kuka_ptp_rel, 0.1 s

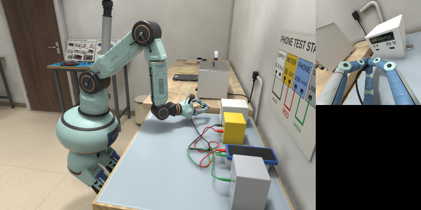R joints 9 37 130 135 82 -29, 518 84 63, 81 57 -12, 22 -49 -84, 3, tips 0 -10 146, 6 3 145, -8 7 147. Torso joints 214. Base. Camera 510 -935 489, -21 90 -38, 97 22 -2

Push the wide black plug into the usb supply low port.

PTP_REL {A1 -1.89, A2 0.41, A3 0.10, A4 4.95, A5 0.32, A6 -0.19}
GRIP(0.0)
